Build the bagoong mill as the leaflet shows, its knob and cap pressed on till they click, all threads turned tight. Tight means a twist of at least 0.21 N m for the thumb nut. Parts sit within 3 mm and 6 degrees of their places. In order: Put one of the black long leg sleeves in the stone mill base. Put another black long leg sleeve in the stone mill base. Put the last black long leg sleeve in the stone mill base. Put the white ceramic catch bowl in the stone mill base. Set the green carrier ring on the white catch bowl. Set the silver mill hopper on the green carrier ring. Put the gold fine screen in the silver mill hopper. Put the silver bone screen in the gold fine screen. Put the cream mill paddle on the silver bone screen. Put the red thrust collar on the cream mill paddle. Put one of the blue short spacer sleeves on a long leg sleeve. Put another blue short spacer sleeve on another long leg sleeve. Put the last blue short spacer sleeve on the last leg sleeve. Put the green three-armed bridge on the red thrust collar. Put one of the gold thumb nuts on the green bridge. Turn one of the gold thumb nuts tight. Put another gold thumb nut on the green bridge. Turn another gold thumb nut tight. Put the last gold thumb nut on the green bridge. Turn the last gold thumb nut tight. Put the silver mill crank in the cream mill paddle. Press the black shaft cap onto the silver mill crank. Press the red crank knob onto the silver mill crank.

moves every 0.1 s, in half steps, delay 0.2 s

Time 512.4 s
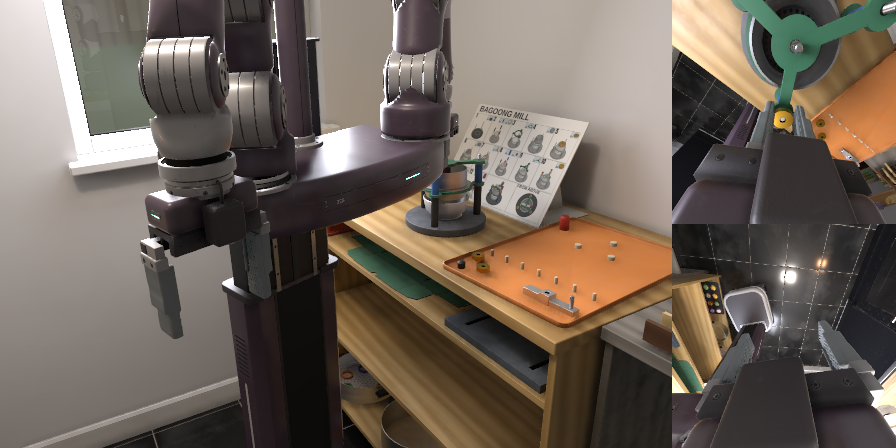C522 R467574373500600501427500431094e467464419 L559599592501600501570500429028e550481559

L500500492502606502500
L498500492502604502500
L498500492500604502500
L496500493501602504500
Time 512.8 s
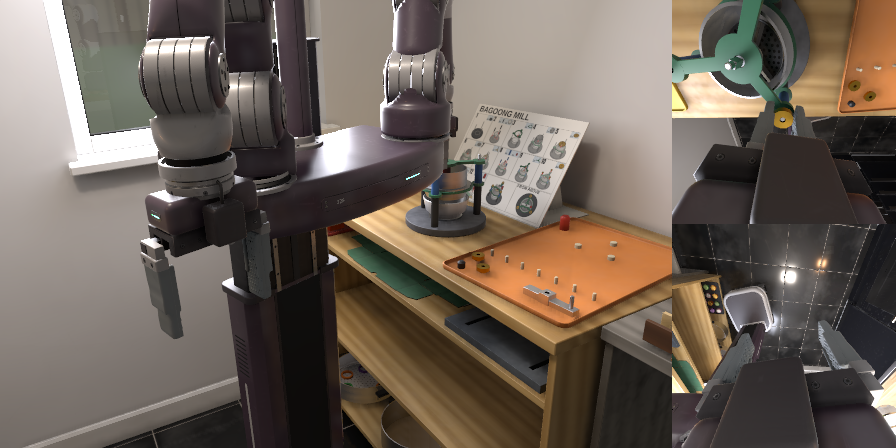C522 R467574373500600501427500431094e467464419 L560599591501600501508501400028e550481558

L496500493502602502500
L496500493502602502500
L495500495502602502500
L495500495500604502500
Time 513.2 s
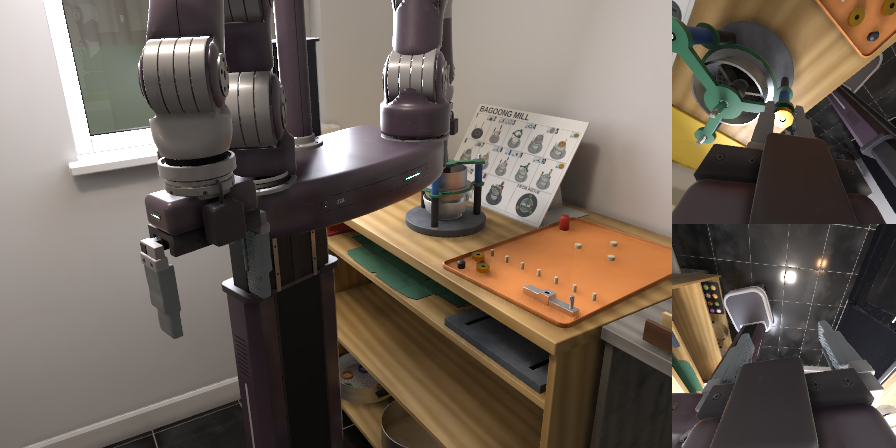C522 R467574373500600501427500431094e467464419 L559599589501600501435501424027e550481558

L493498495500602502500
L493498497502596502500
L495498497502558502500
L497498497500520502500
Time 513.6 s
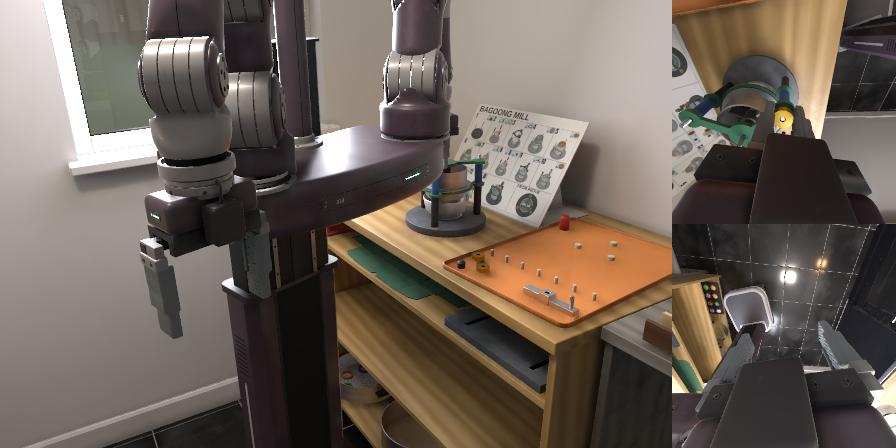C522 R467574374500600501427500431094e467464419 L558599589502600501400502491027e549480558

hold
hold
L500498498500500502511
hold
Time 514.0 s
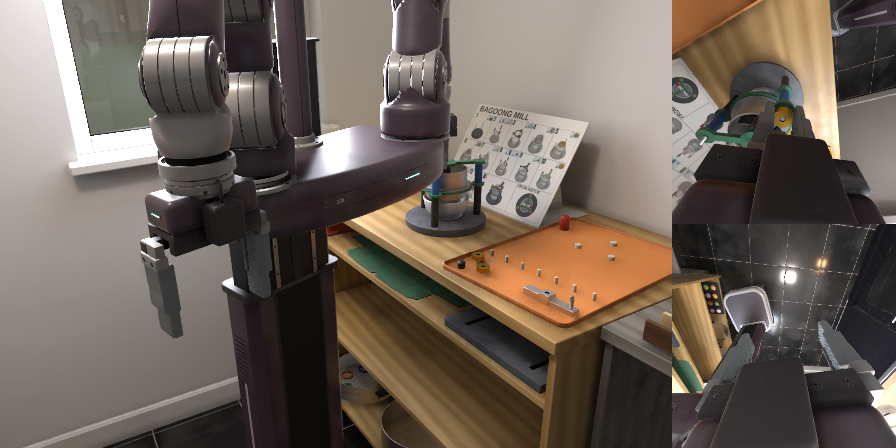C522 R467574374500600501427500431094e467464419 L558599589502600501400502500027e549480557

hold
L500500498
L500500500500474500500
L502500502500430498500
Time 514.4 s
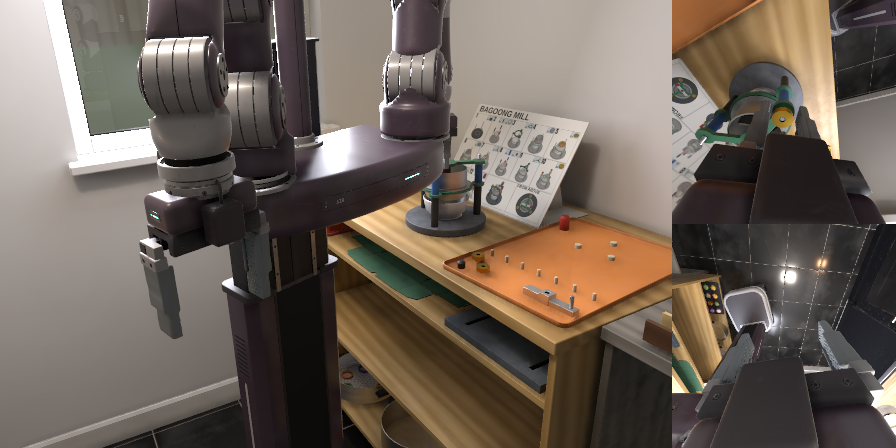C522 R467574373500600501427500431094e467464419 L558599589501600501400501500038e549480557

L504498501500402498500
L504498501498392498500
L505500503498392498500
L503500503500392500500
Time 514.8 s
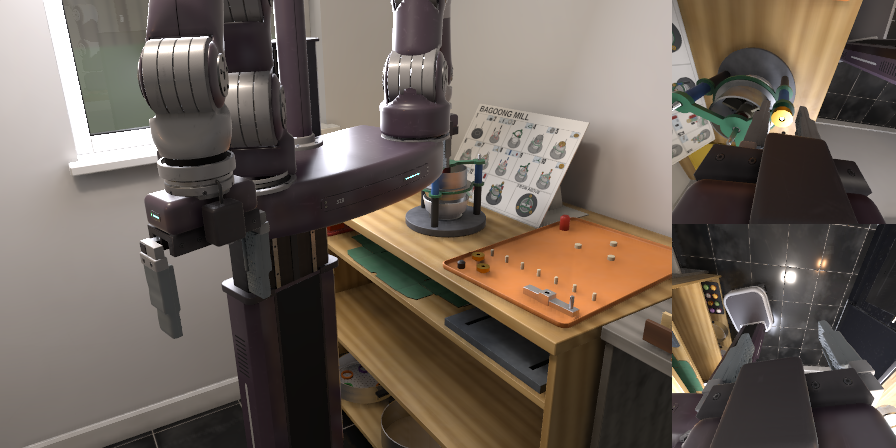C522 R467574373500600501427500431094e467464419 L559599589501600501422501438038e549481558

L501498504500392500500
L501498504500392498500
L498500502500392498500
L498500502500390498500
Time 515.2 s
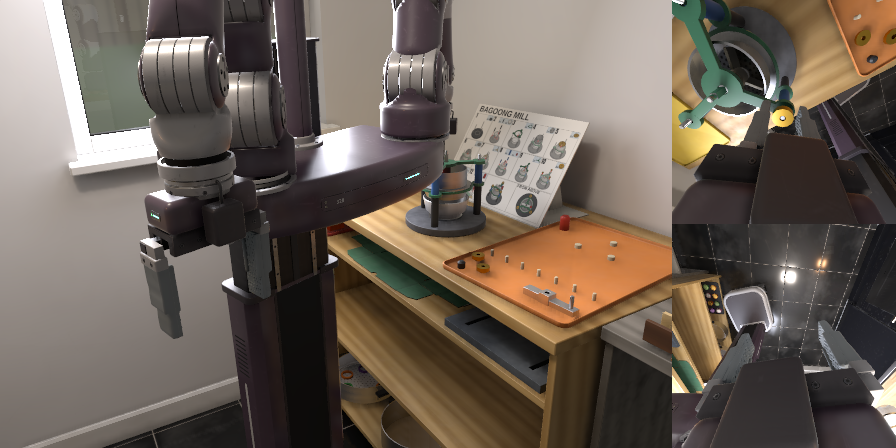C522 R467574373500600501427500431094e467464419 L559599590500600501493501400038e550481558

L498498502500392498500
L496498501500392498500
L496500501500392498500
L498500498497392497500
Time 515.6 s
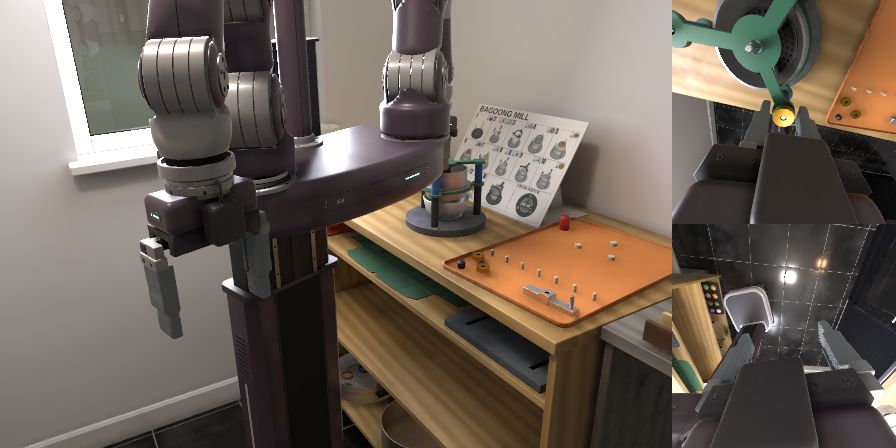C522 R467574373500600501427500431094e467464419 L558599591500600501577501436038e549481559

L498498498497392497500
L498498498500392498500
L498500498500392500500
L499500496500392498500
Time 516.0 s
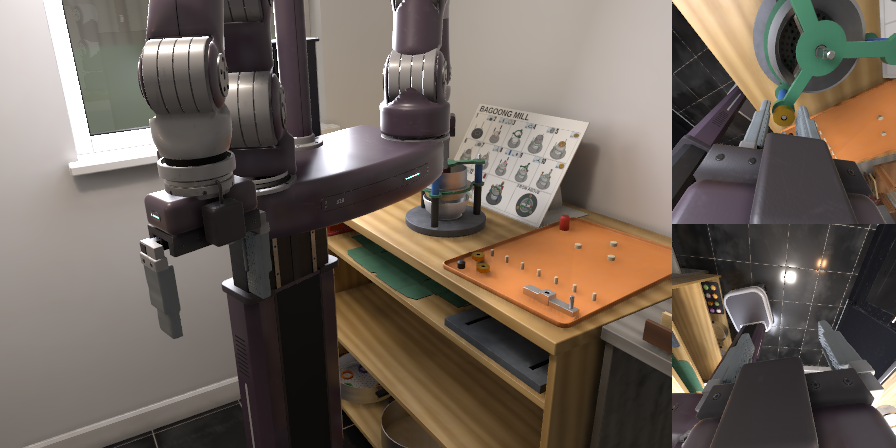C522 R467574373500600501427500431094e467464419 L558599591501600501600499504038e549481559

L499498496500392498500
L499498496500390498500
L499500496498392498500
L502500498498392498500
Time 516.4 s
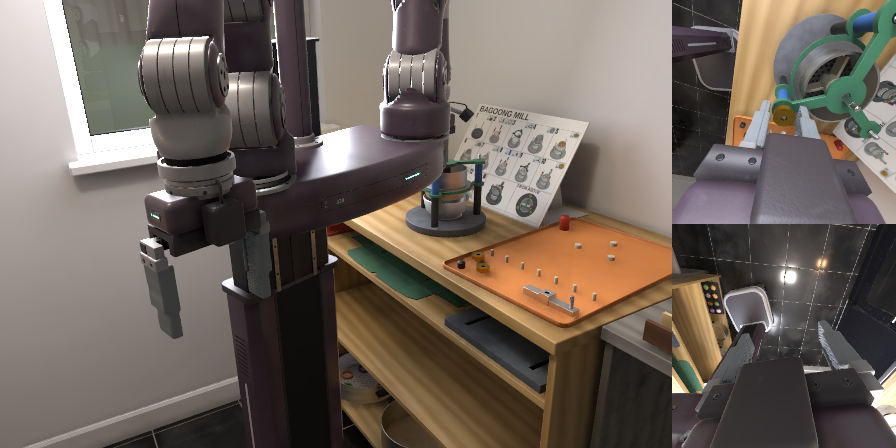C522 R467574373500600501427500431094e467464419 L557600591501600501564498577038e549481559

L502498498500390498500
L502498498500392498500
L502498498500392498500
L502498500500392498500
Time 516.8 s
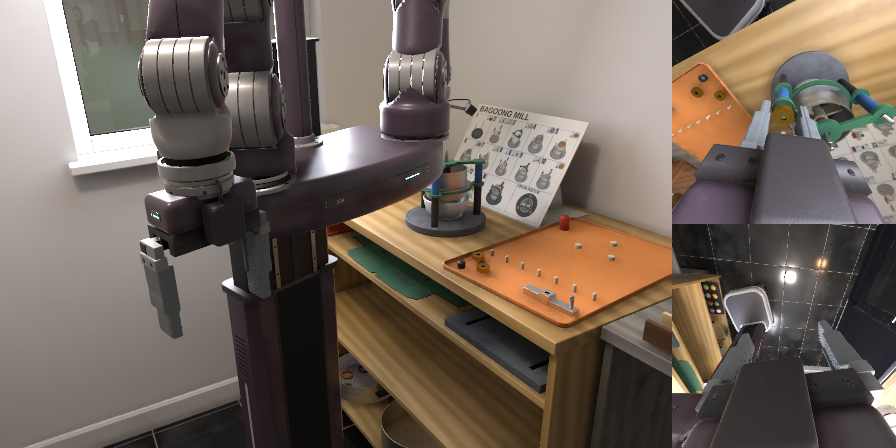C522 R467574373500600501427500431094e467464419 L558600590501600501486499599038e549481559

L500500500500416500462
L500500500500460500500
hold
L500498500
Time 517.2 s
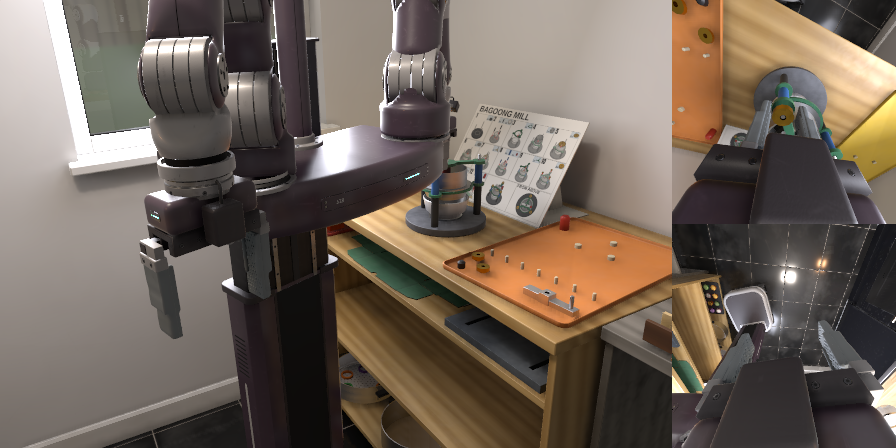C522 R467574373500600501427500431094e467464419 L558600590501600501433500574027e549481559

L500498500500524500500
L500498500500566502500
L500498500502592502500
L500498500502600502500
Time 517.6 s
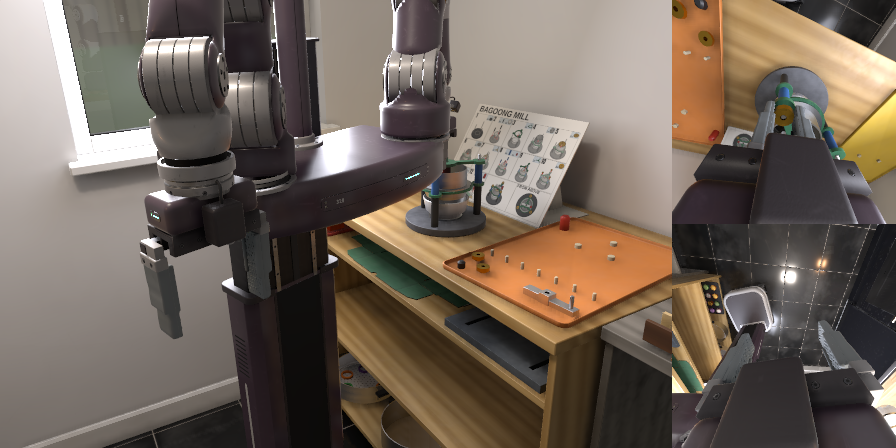C522 R467574373500600501427500431094e467464419 L558600590501600501461500592027e549481559

L500498500502602502500
L500498498502602502500
L500498498502600502500
L500498498502600502500
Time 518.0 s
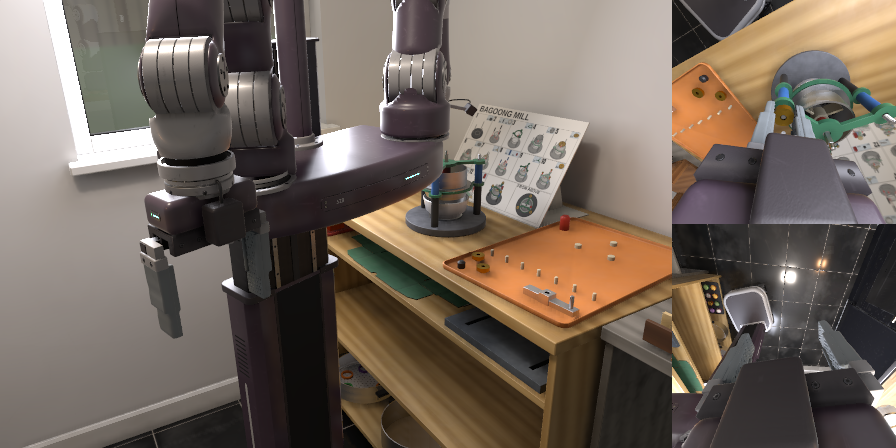C522 R467574373500600501427500431094e467464419 L558600590501600500528499596027e549481559

L500498498502600502500
L500498498502602502500
L499498496502600502500
L499498496502600502500
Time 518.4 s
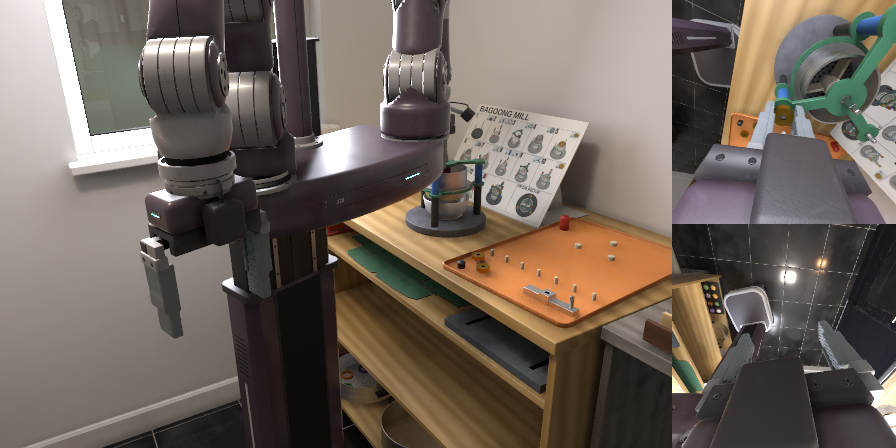C522 R467574374500600501427500431094e467464419 L558600591501600500587499550027e549481559

L499498496502600502500
L499498496502602502500
L499498496500602502500
L497498497501600504500
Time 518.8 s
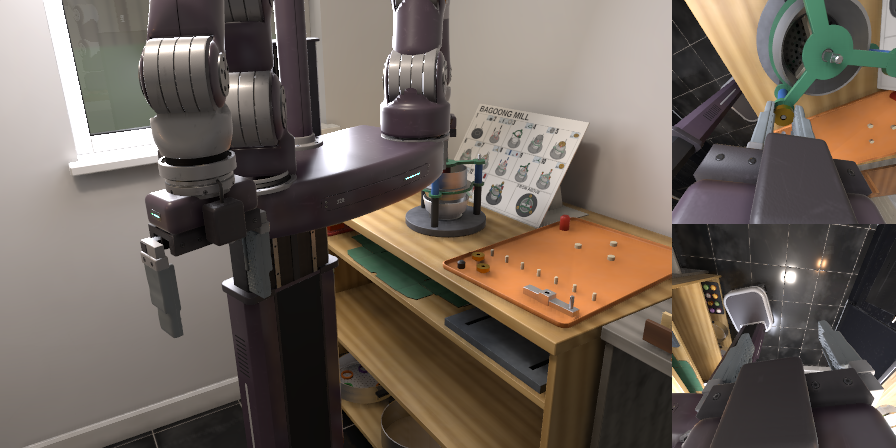C522 R467574374500600501427500431094e467464419 L558600591502600501593499465027e549481559

L497498497503600503500
L497498497503600503500
L497498497503600503500
L497498497503602503500
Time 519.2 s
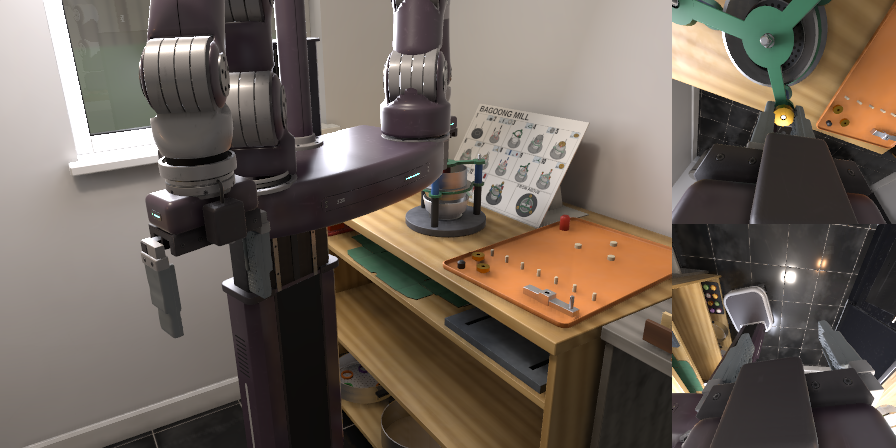C522 R467574374500600501427500431094e467464419 L558600591501600500542500409027e549481559

L495498497503602503500
L496498499502600502500
L496498499502600502500
L496498499504602501500
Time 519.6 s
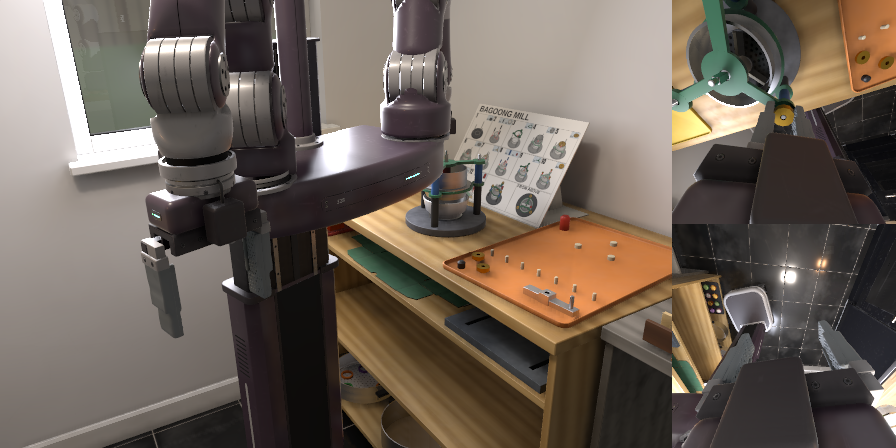C522 R468574373500600501427500431094e467464419 L558600590501600500476500403027e549481559

L496498499504602501500
L496498499504600501500
L498498500502600502500
L498498500502600502500
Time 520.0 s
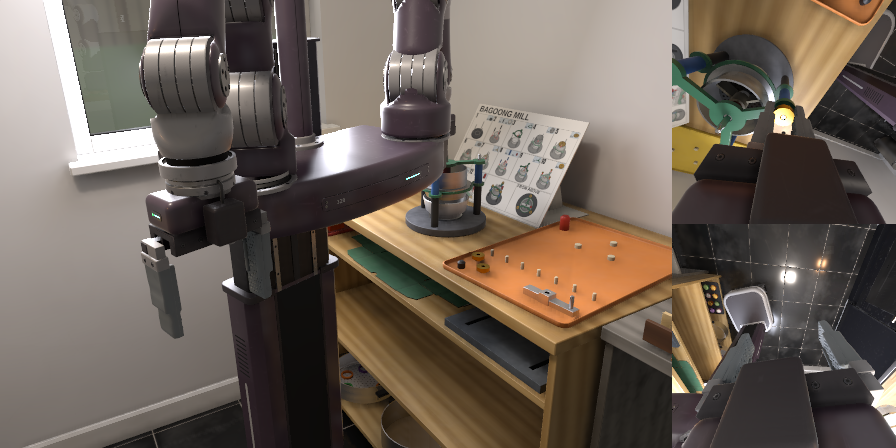C522 R467574373500600501427500431094e467464419 L558600590501600500415501448027e549481559

L498498500502578502500
L498498500502538502500
hold
hold
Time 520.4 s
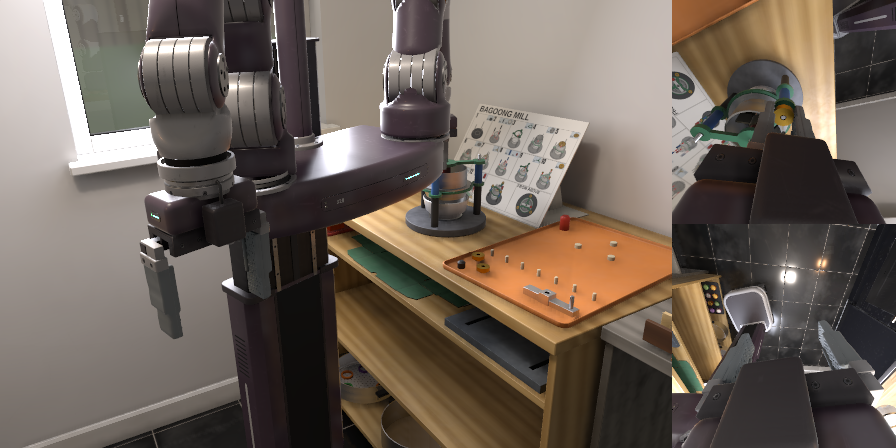C522 R467574373500600501427500431094e467464419 L558600590501600500400501500027e549481559

hold
hold
L498498500502500500511
hold
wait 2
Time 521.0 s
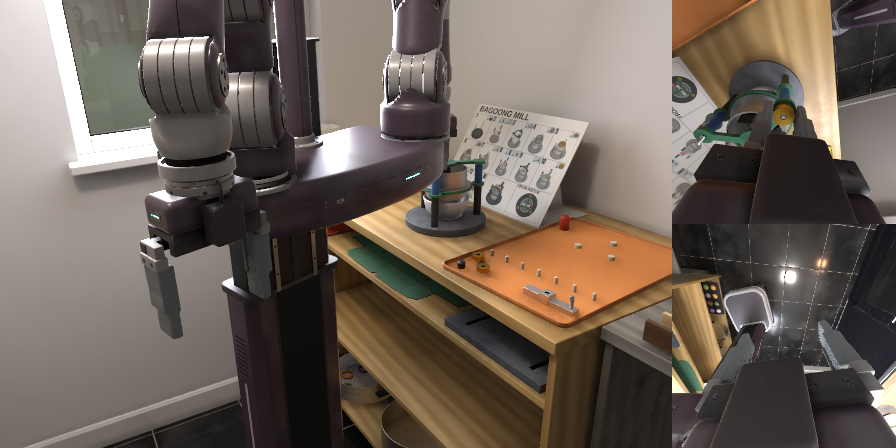C522 R467574373500600501427500431094e467464419 L558600590501600501400501500038e549481559

L502498498500474500500
L502498498500430500500
L500498498498402500500
L500498498498392498500
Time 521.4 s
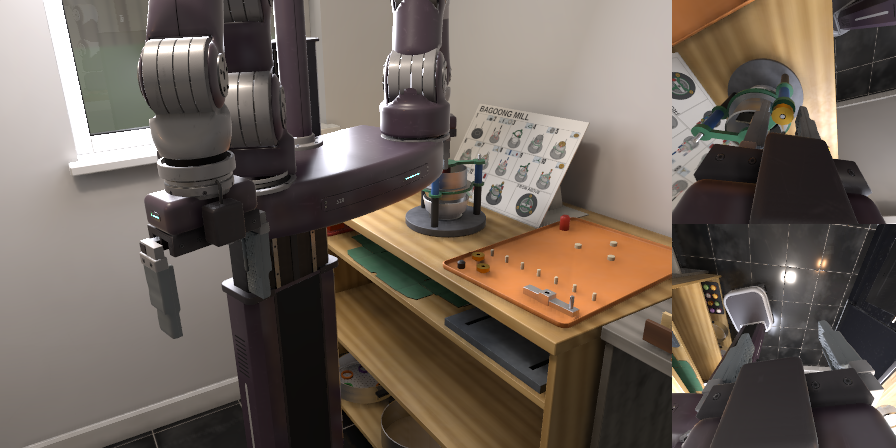C522 R467574373500600501427500431094e467464419 L558600590501600501401501485038e549481559

L500500500500390498500
L500500500500392498500
L500498498500392498500
L500498498498392498500
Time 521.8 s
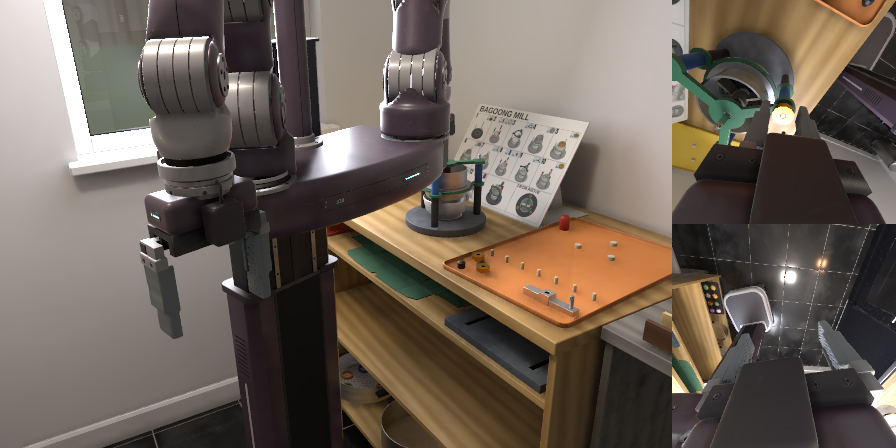C522 R467574373500600501427500431094e467464419 L558600590501600501444501417038e549481559

L500500498498390498500
L500500498500392498500
L500498500500392498500
L500498500498392498500
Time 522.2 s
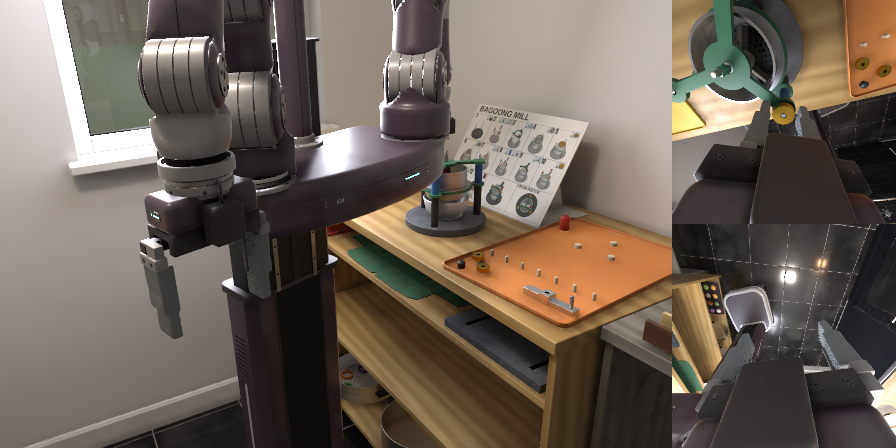C522 R467574373500600501427500431094e467464419 L558600590501600501524501403038e549481559

L500498498498392498500
L502498498500392498500
L502498500500392498500
L500500500500392498500
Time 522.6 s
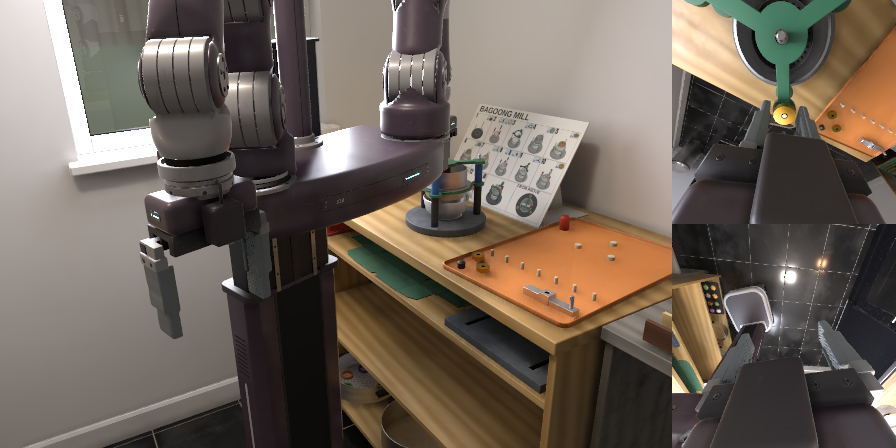C522 R467574373500600501427500431094e467464419 L558600590501600501588500453038e549481559

L500500498498390498500
L500498498498392498500
L500498500500392498500
L500498498500392498500
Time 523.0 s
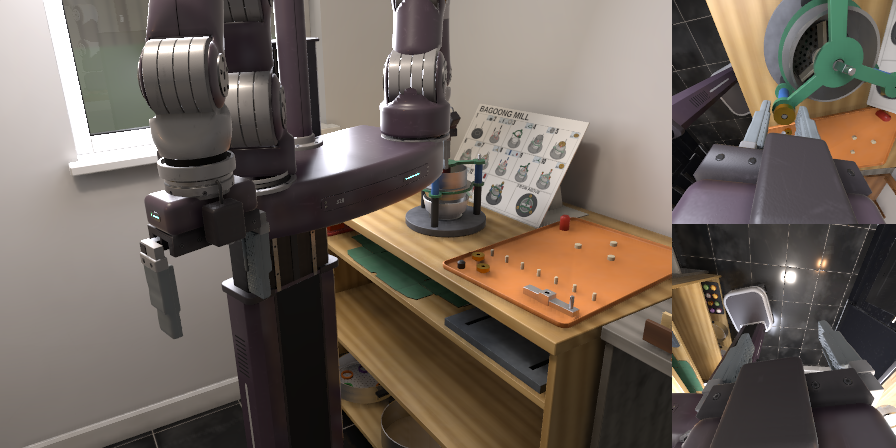C522 R467574373500600501427500431094e467464419 L558600590501600501594499534038e549481559

L502498498500392498500
L502500500500390498500
L500500500500392498500
L500498498500392498500
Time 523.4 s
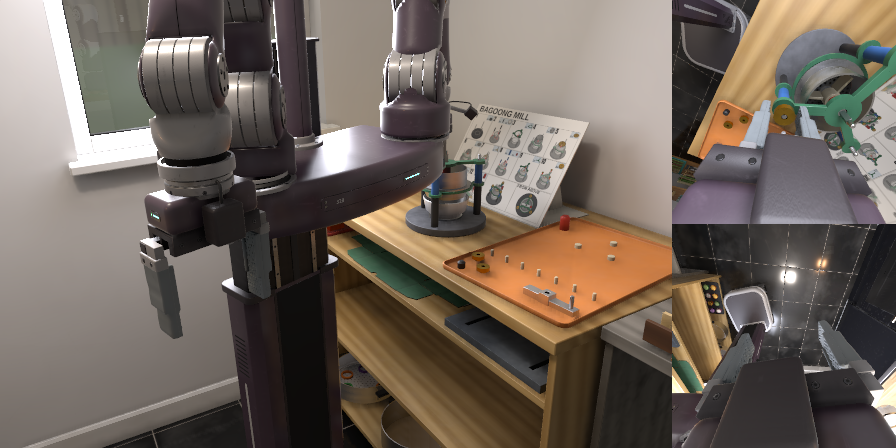C522 R467574373500600501427500431094e467464419 L558600590501600501538499592038e549481559

L500498498498390498500
L500498500498392498500
L500500500500416500500
L502500498500462500500
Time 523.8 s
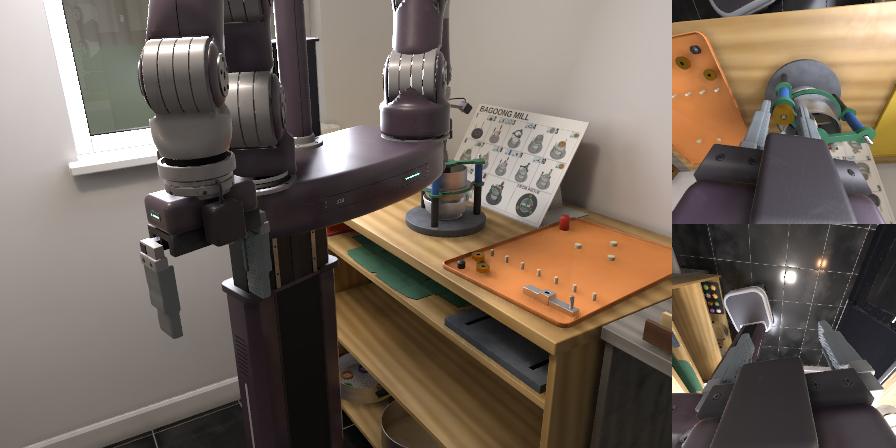C522 R467574373500600501427500431094e467464419 L558600590501600501457500590038e549481559

hold
L500498498500500500500
L500498498500500500462
hold
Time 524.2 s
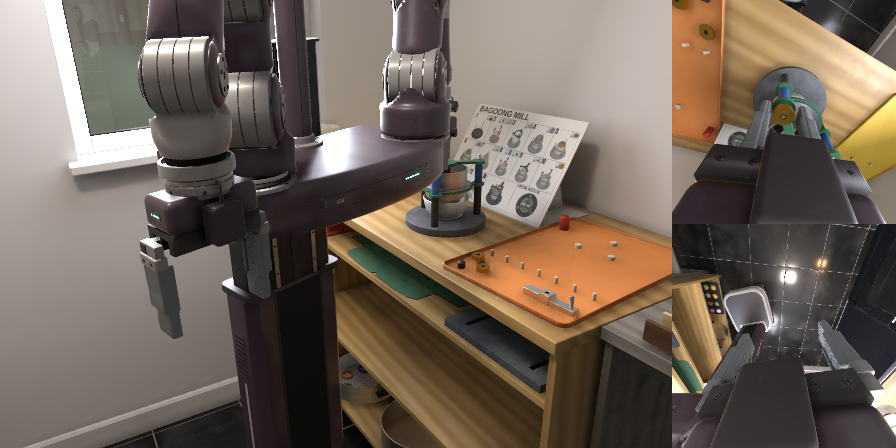C522 R467574373500600501427500431094e467464419 L558600590501600501434500575038e549481559

hold
hold
L500500500502524500500
L500500500502564502500
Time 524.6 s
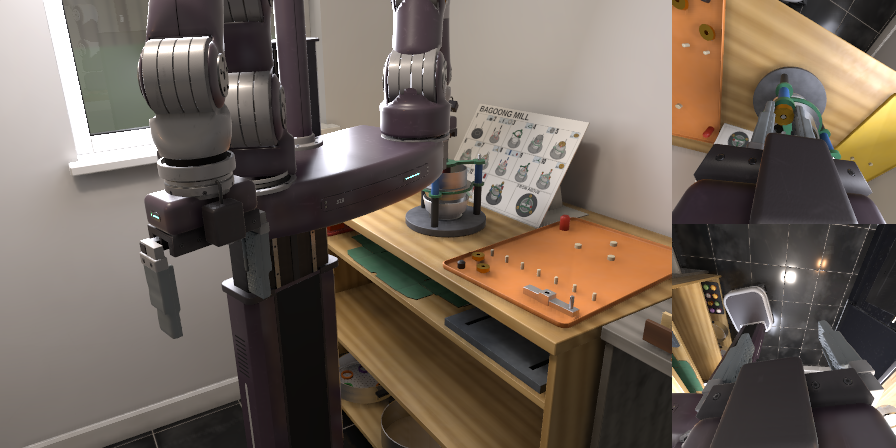C522 R467574373500600501427500431094e467464419 L558600590501600501434500575027e549481559

L500500500502592502500
L500500500502600502500
L500500500502600502500
L500500498502600502500
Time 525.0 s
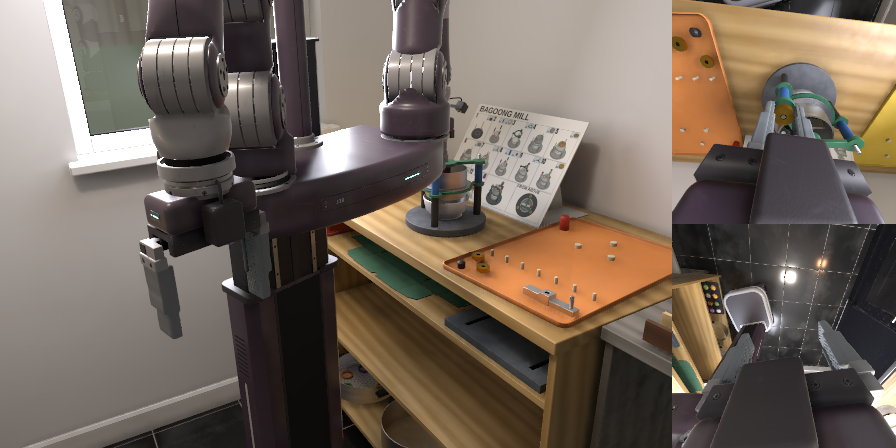C522 R467574373500600501427500431094e467464419 L558600590501600500480500598027e549481560

L500500498502602502500
L500500498502602502500
L500500498504602501500
L500500498502600502500
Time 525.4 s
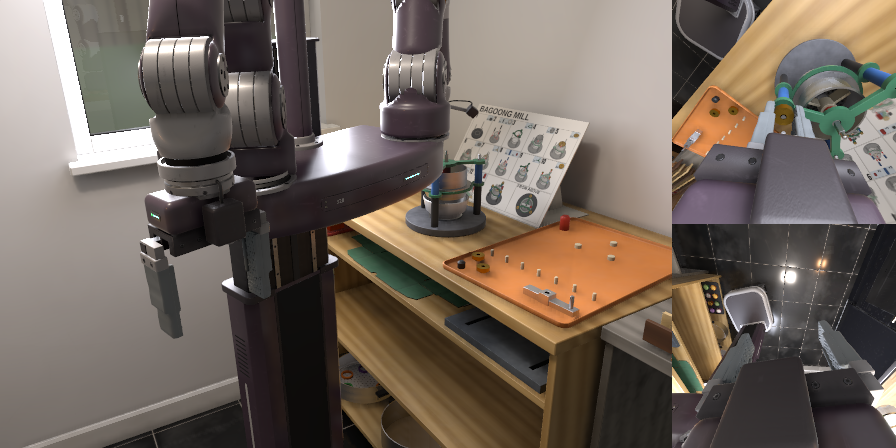C522 R467574374500600501427500431094e467464419 L558600591501600500562499578027e549481560

L500498498502600502500
L499498496502600502500
L499498496502602502500
L499498496501600504500
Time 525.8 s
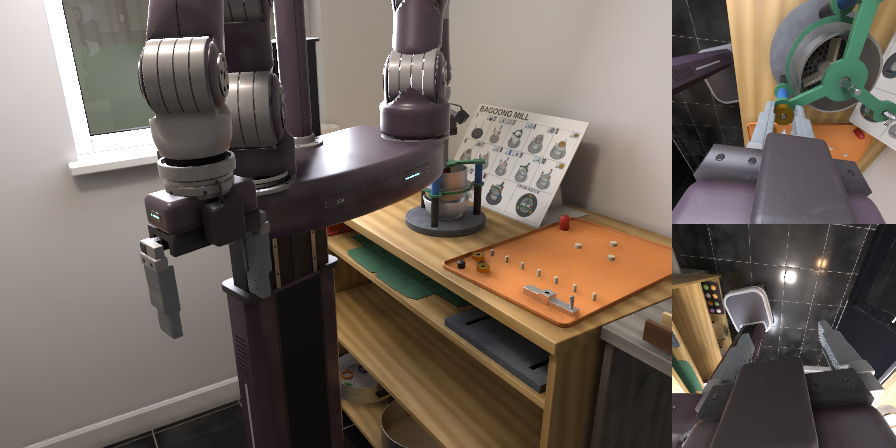C522 R467574374500600501427500431094e467464419 L558600591501600501598499522027e549481559

L499498496501602504500
L497498497503602503500
L497498497503600503500
L497498497503602503500
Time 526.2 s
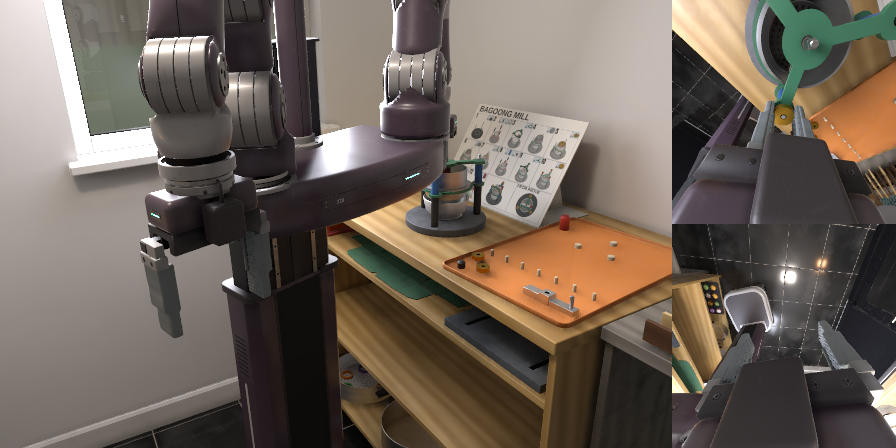C522 R467574374500600501427500431094e467464419 L558600591501600501585499447027e549481559

L497498497503600503500
L498498498503600503500
L498498498503602503500
L498498498503600503500
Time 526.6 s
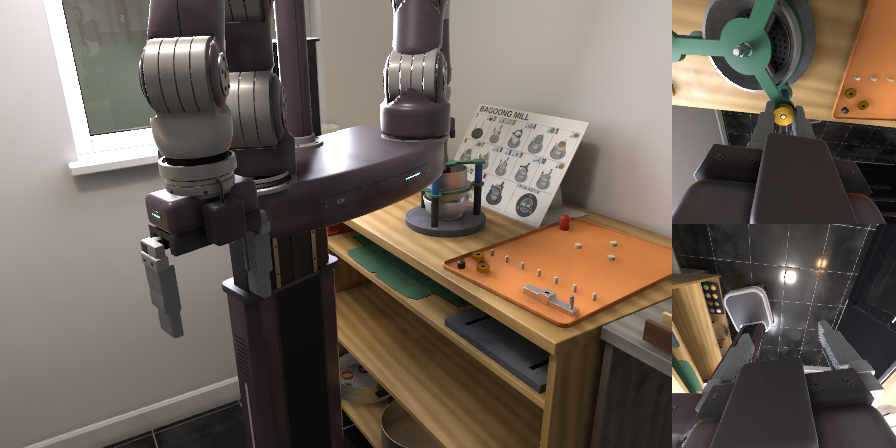C522 R467574374500600501427500431094e467464419 L558600590501600500523500403027e549481559

L498498498502600502500
L498498498502602502500
L498498498504602501500
L498498498504600501500
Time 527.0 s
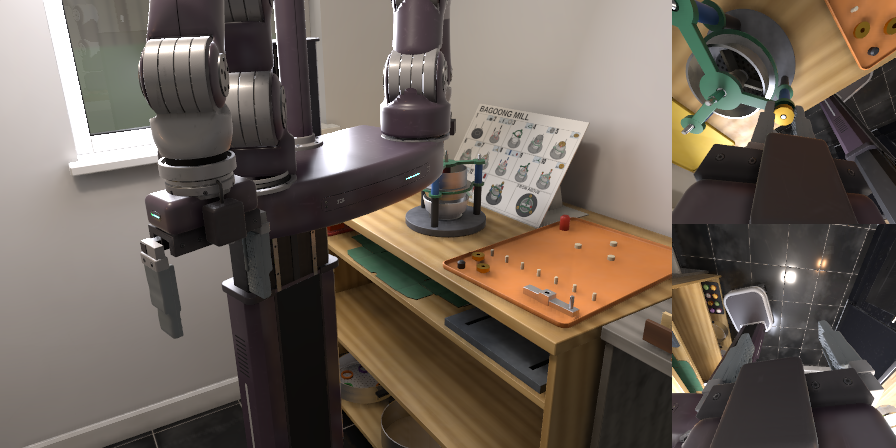C522 R467574373500600501427500431094e467464419 L558600590501600500448501415027e549481559

L498498500502600502500
L498498500502602502500
L498498500502578502500
L498498500502536502500
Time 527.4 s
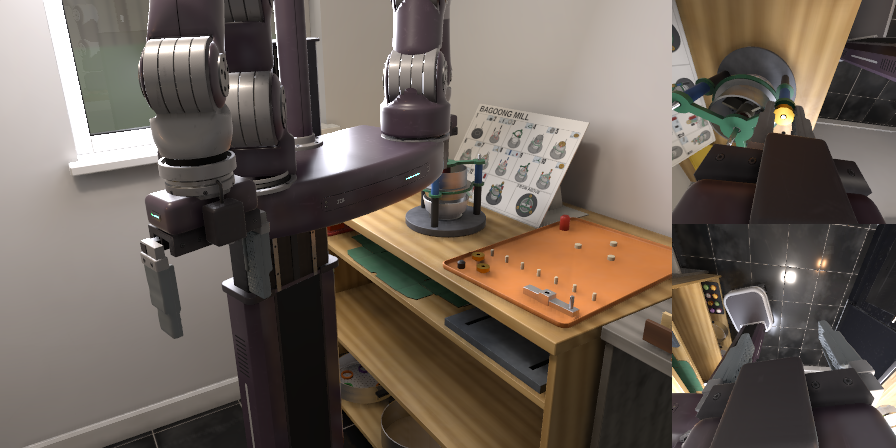C522 R467574373500600501427500431094e467464419 L558600590501600500403501476027e549481559

hold
hold
L498498500502500502511
hold
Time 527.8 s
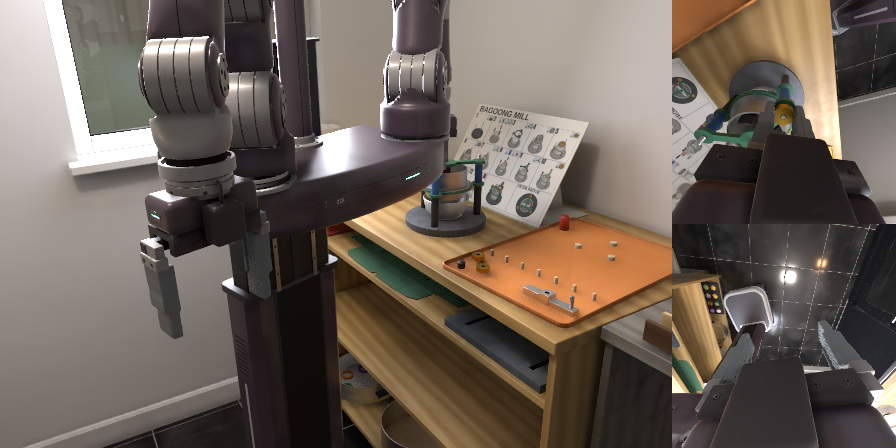C522 R467574373500600501427500431094e467464419 L558600590501600501400501501027e549481559

hold
L500498498500500500500
L502498498500492500500
L500500498500454500500
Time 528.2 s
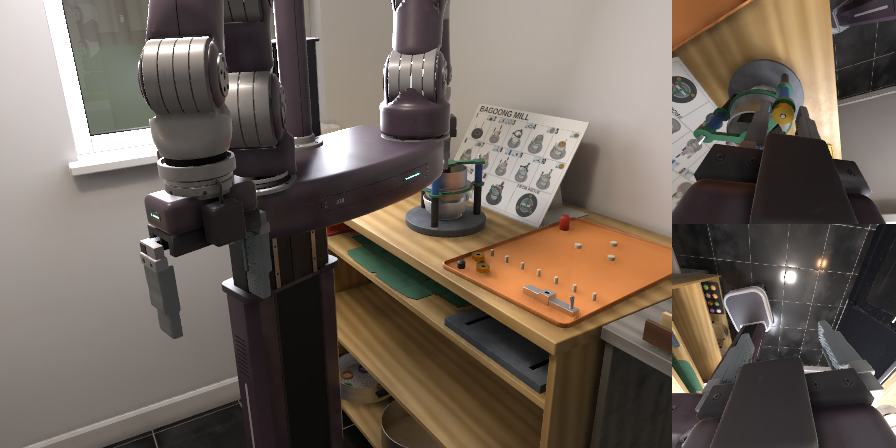C522 R467574373500600501427500431094e467464419 L558600590501600501400501501038e549481559

L500500498500412498500
L500498500500394498500
L500498500498392498500
L500500498498392498500
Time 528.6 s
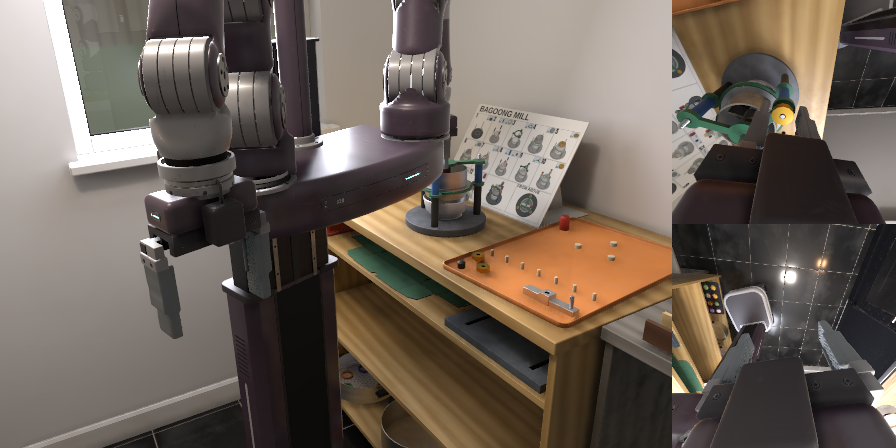C522 R467574373500600501427500431094e467464419 L558600590501600501410501457038e549481559

L500500498500390498500
L502498500500392498500
L502498500500392498500
L500498498498392498500
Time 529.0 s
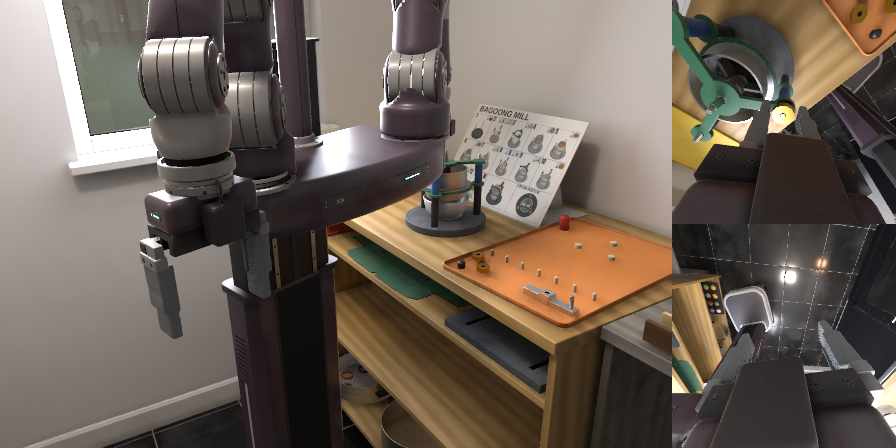C522 R467574373500600501427500431094e467464419 L558600590501600501481501402038e549481559

L500498498498392498500
L500498500500392498500
L500500500500392498500
L500500498498392498500
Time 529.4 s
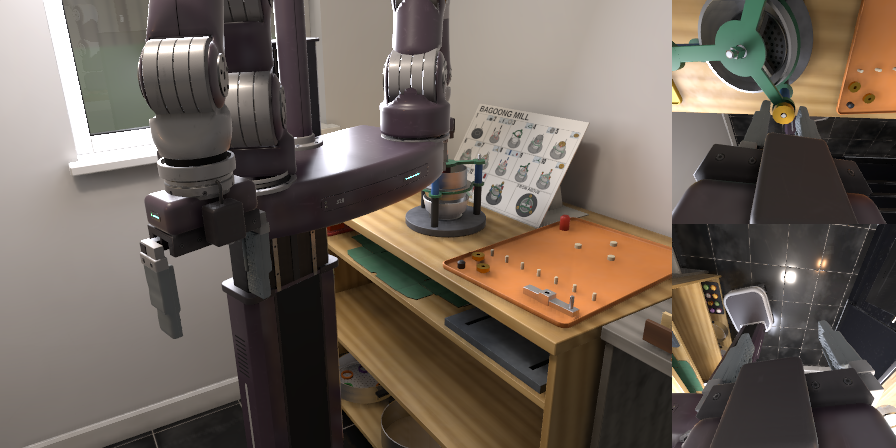C522 R467574373500600501427500431094e467464419 L558600590501600501560500420038e549481559

L500498498498392498500
L500498500500392498500
L502500500500392498500
L502500498500392498500
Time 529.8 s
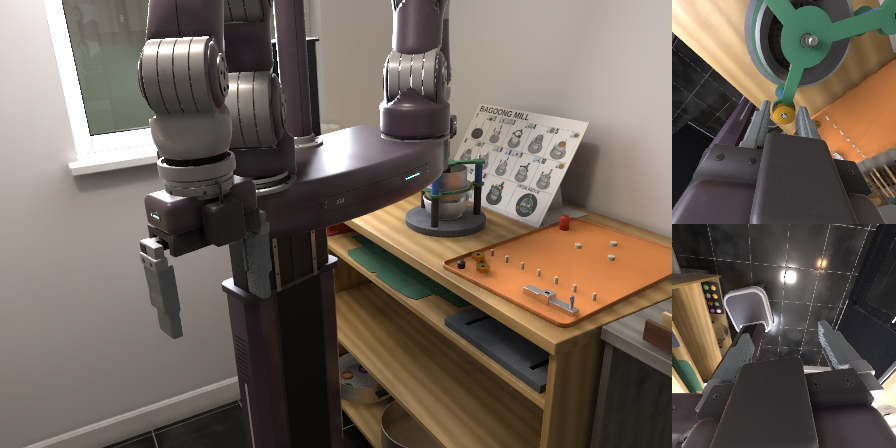C522 R467574373500600501427500431094e467464419 L558600590501600501598499482038e549481559

L500498498500392498500
L500498498498392498500
L500498498498392498500
L500500500500392498500
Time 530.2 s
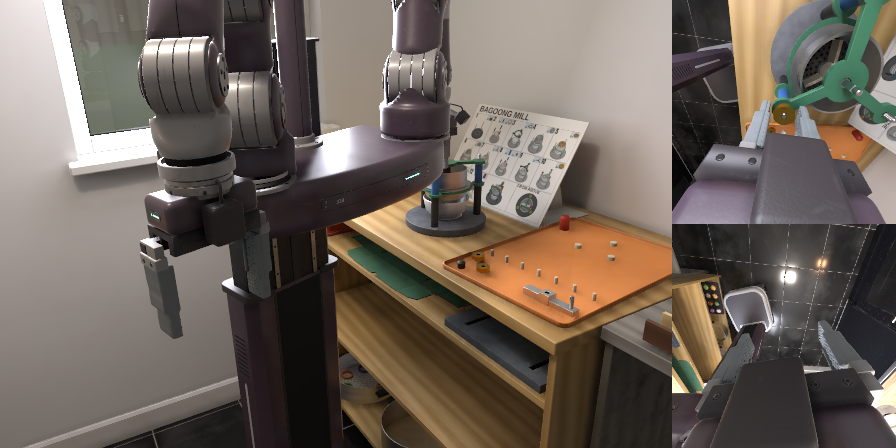C522 R467574373500600501427500431094e467464419 L558600590501600501580499561038e549481559

L500500500500392498500
L502498498500392498500
L502498498500392498500
L500498498500392498500
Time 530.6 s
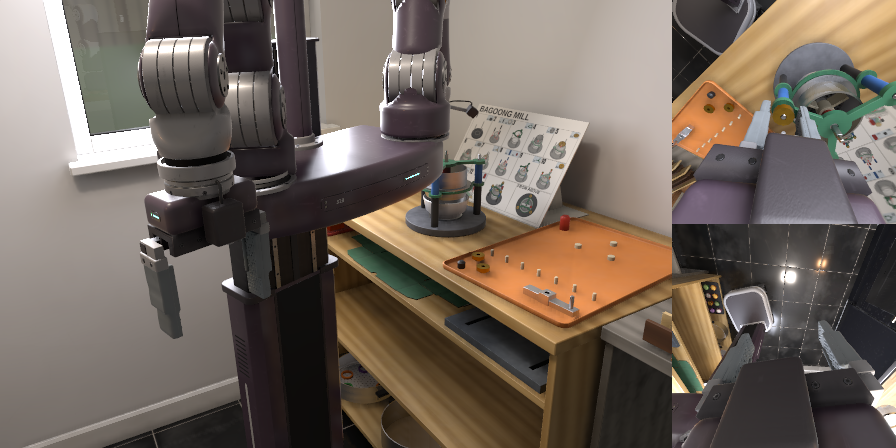C522 R467574373500600501427500431094e467464419 L558600590501600501509499600038e549481560

L500498498500398498500
L500498500500438500500
L500500500500480500500
hold
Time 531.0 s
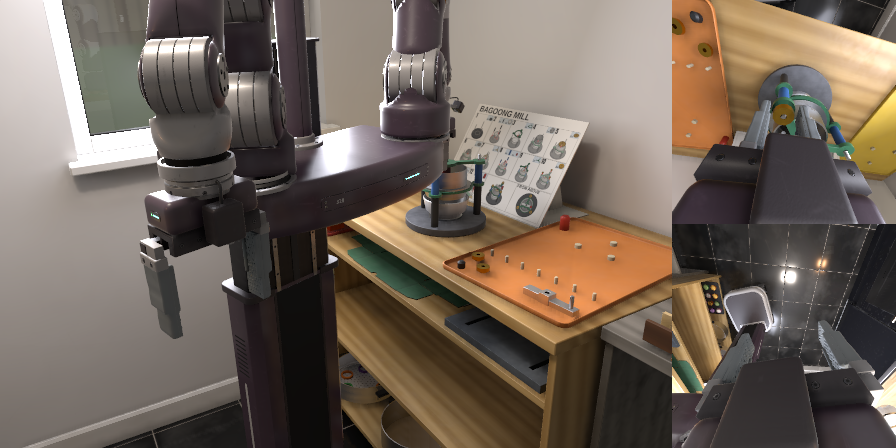C522 R467574373500600501427500431094e467464419 L558600590501600501437500578038e549480560

L500498498500500500462
hold
hold
hold
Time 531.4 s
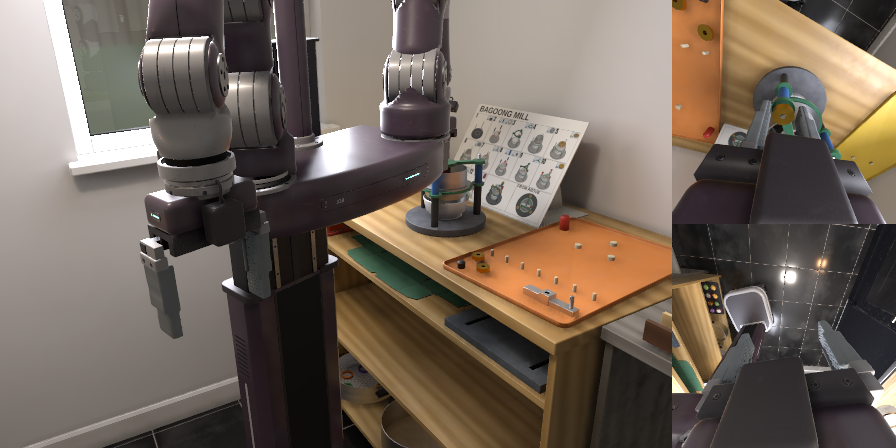C522 R467574373500600501427500431094e467464419 L558600590501600501434500575027e549481560

L500498500500508500500
L500498500500548502500
L500498500500588502500
L500498500502604502500
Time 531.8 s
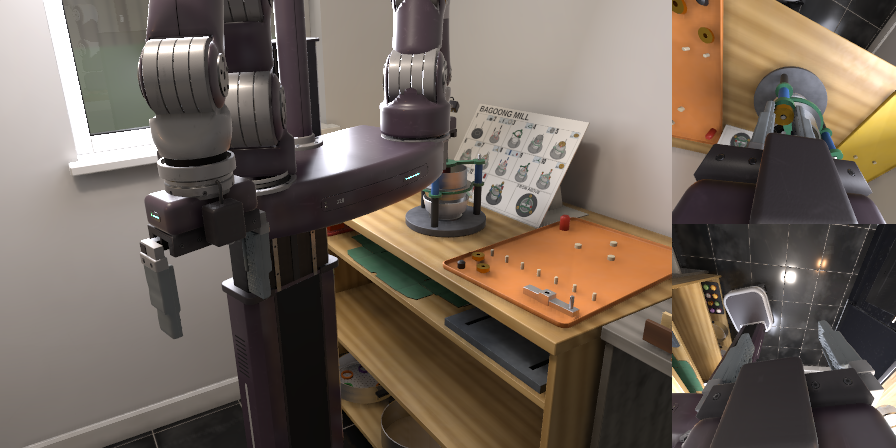C522 R467574373500600501427500431094e467464419 L558600590501600501447500585027e549481560

L502498500502608502500
L502498500502610502500
L502498498502608502500
L502498498502608502500
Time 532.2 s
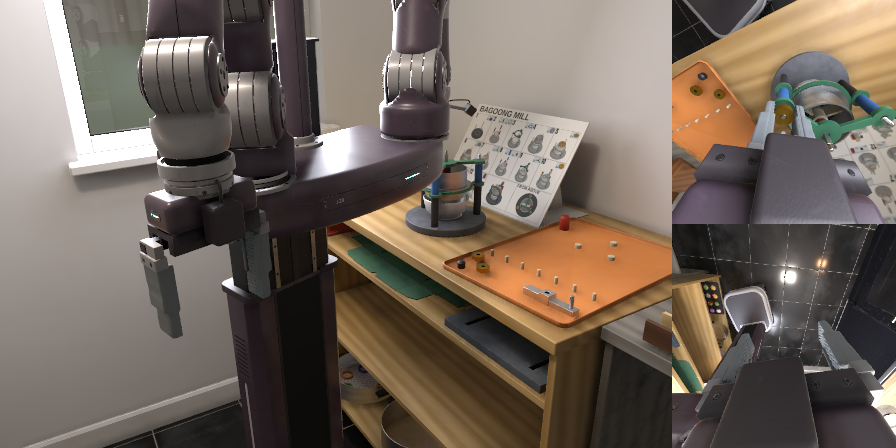C522 R467574374500600501427500431094e467464419 L558600590501600500526499597027e549481560

L502498498502610502500
L502498498502610502500
L499498496502608502500
L499498496502608502500
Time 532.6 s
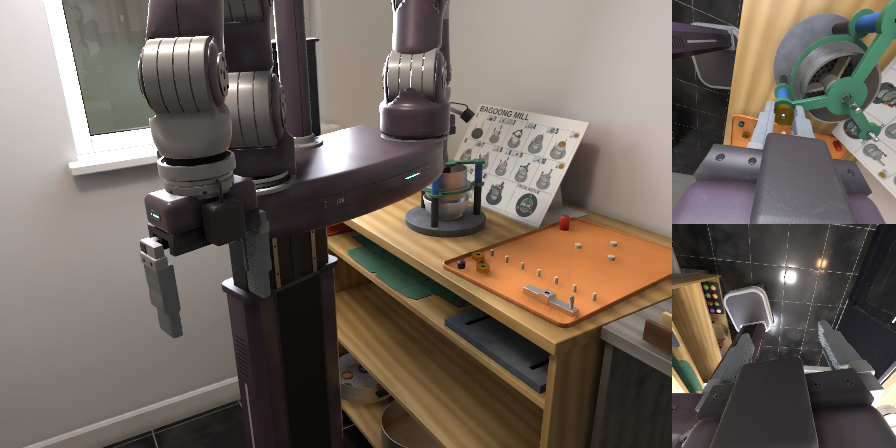C522 R467574374500600501427500431094e467464419 L558600591501600501593499536027e549481560

L499498496500608502500
L499498496501608504500
L499500496503608503500
L497500497503608503500
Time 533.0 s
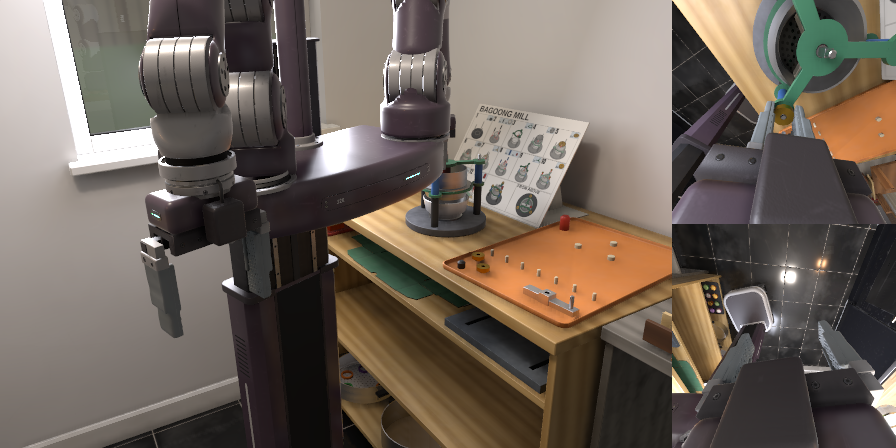C522 R467574374500600501427500431094e467464419 L558600591501600501589499455027e549481560

L497500497503608503500
L497500497503608503500
L497500497503610503500
L495500497503610503500
